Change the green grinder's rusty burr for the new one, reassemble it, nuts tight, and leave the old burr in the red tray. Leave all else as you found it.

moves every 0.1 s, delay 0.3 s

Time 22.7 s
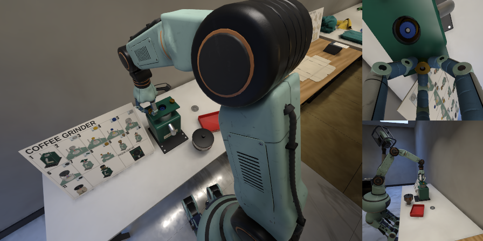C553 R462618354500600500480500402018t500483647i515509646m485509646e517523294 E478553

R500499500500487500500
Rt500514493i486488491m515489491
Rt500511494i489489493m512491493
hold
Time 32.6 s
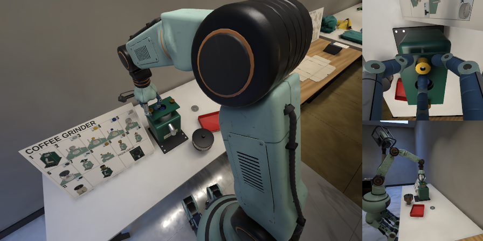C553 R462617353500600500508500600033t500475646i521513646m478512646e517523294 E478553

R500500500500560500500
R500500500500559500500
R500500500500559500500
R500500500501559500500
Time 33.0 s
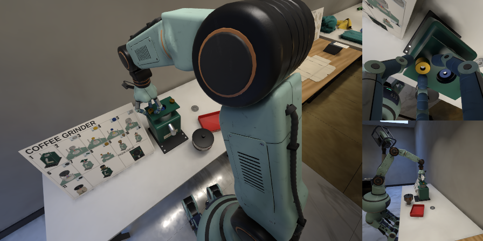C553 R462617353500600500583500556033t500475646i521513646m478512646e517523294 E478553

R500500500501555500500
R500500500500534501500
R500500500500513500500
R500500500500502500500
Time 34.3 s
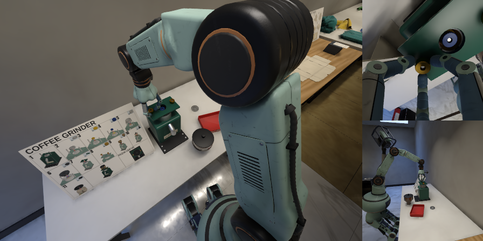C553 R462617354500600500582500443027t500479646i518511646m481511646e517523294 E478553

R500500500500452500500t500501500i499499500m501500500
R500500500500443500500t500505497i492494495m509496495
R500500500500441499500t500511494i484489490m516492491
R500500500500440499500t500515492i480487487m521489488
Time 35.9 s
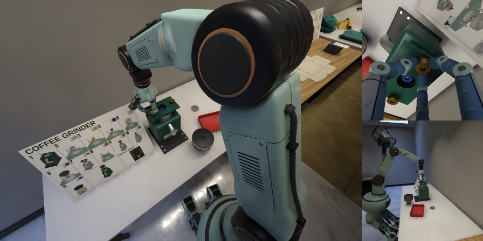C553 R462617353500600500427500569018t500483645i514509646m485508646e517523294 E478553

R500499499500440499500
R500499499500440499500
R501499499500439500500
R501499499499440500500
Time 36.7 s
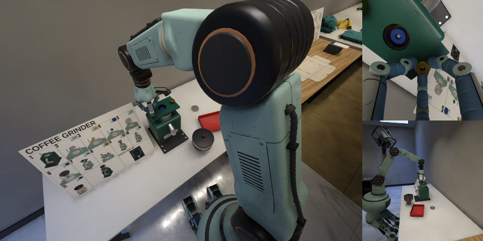C553 R462617353500600500449500414018t500483646i515509646m485508646e517523294 E478553

R501499500500445500500
R501499500500465500500
hold
R500499500500498500500
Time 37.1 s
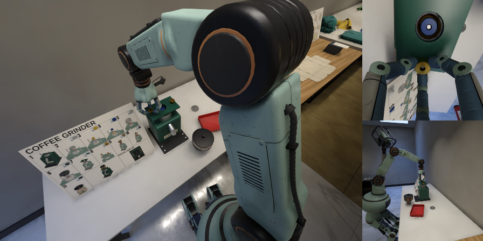C553 R462617353500600500535500406018t500483645i515509646m485508646e517523294 E478553

hold
Rt500511495i486489492m515494492
R501499500500502500500t500504499i495496498m505498498
R501499500500503500500t500499500i501501500m499500500
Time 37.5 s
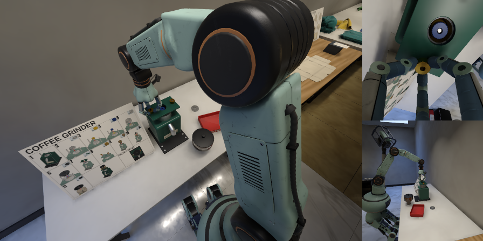C553 R462617353500600500554500416018t500483646i515509646m485508646e517523294 E478553

R500499500500504500500t500497500i502502500m497502500
R500500500500508500500t500496500i504502500m496502500
R500500500500528500500
R500500500500548500500t500498500i503502500m498502500
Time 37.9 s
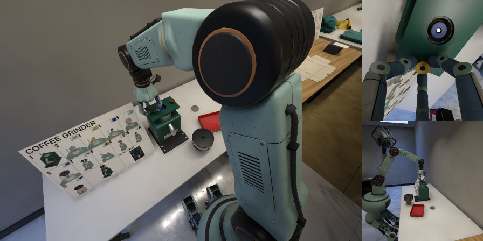C553 R462617353500600500551500414022t500481646i516509647m483509646e517523294 E478553

R500500500500558500500t500498500i502502500m498501500
R500500500500560500500t500498500i502501500m498501500
R500500500500561500500
R500500500501560500500
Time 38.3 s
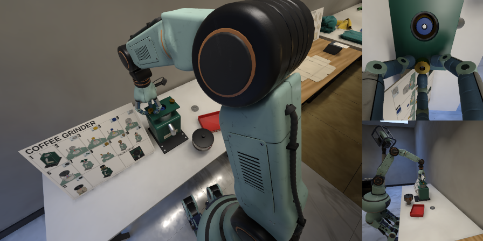C553 R462617353500600500504500400029t500478646i520511647m480511646e517523294 E478553

R500500500501559500500t500499500
R500500500500560501500m500501500
R500500500500560501500
R500500500500561500500
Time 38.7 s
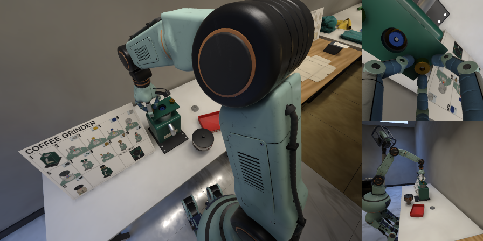C553 R462617353500600500424500435033t500476646i521512647m479512646e517523294 E478553

R500500500500561500500
R500500500500559500500
R500500500500560501500
R500500500500560501500
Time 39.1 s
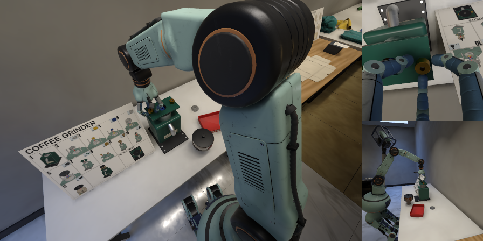C553 R462617353500600500402500519033t500475646i521512647m479513646e517523294 E478553

R500500500500560500500
R500500500500561500500
R500500500501560500500
R500500500501560500500
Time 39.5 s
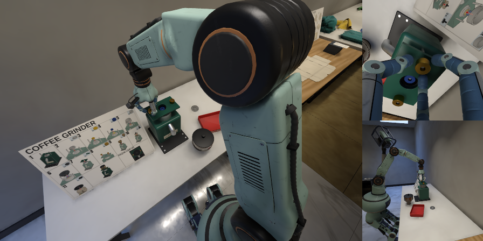C553 R462617353500600500453500588033t500475646i521512647m479513646e517523294 E478553

R500500500500559501500
R500500500500560501500
R500500500500559500500
R500500500500559500500
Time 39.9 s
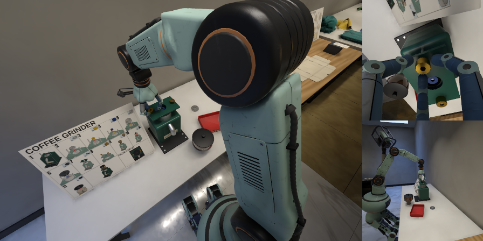C553 R462617353500600500541500591033t500475646i521512647m479513646e517523294 E478553

R500500500501560500500
R500500500501560500500
R500500499500560500500
R500500500500556501500
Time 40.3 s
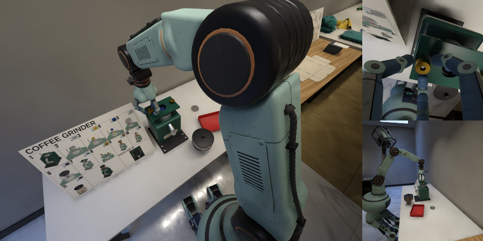C553 R462617353500600500597500526033t500475646i521512647m479513646e517523294 E478553

R500500500500536500500
R500500500500513500500
hold
hold
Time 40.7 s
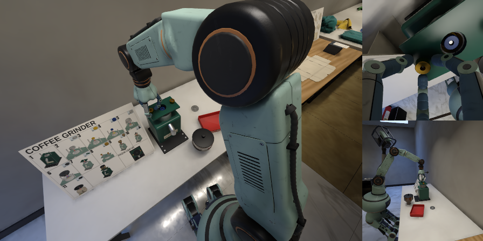C553 R462617353500600500584500446033t500475646i521512647m479513646e517523294 E478553

R500500500500499500500t500504500i496498500m503498500
R500500500500497500500
R500500500500496500500t500504500i496497500
R500500500500491500500t500504500i495497500m503498500
R500500500500472500500t500504501m503498501
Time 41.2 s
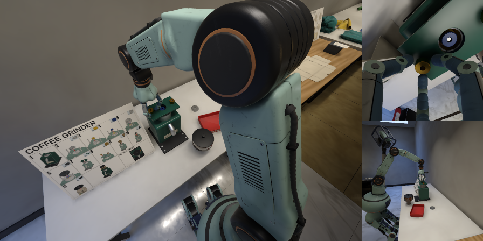C553 R462617353500600500582500443032t500476646i521512647m479512646e517523294 E478553

R500500500500452500500t500504501i499500500m503498501
R500500500500443499500t500499500m504498500
R500500500500440499500t500504498i494496497m505498498
R500500500500440500500t500510495i486490493m511494494
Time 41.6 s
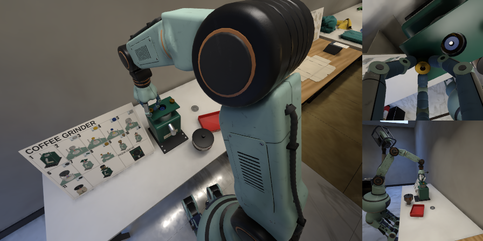C553 R462617353500600500592500462023t500480647i516510647m483510646e517523294 E478553

R500500500499439500500t500517492i479486488m518490489
R500499500499439500500t500517492i479486487m520490488
R500499500500441500500m520491488
R501499500500440500500i481485487m521492488
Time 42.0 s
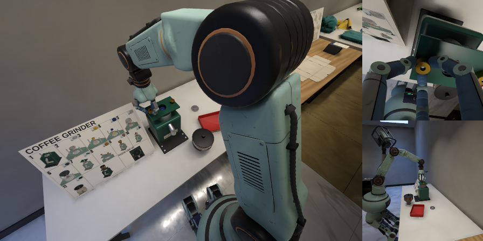C553 R462617353500600500589500545020t500482647i515510647m484508647e517523294 E478553

R500499500500441499500m521493488
R500499500500439499500
R500499500500439500500
R500499500499441500500
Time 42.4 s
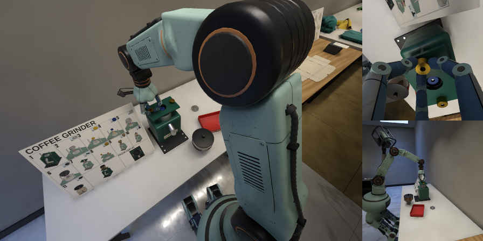C553 R462617353500600500520500598018t500483646i514510646m484507646e517523294 E478553

R500499500499440499500i482484487m521494488
R500499500500439499500
R500499500500440500500
R500499499500441500500
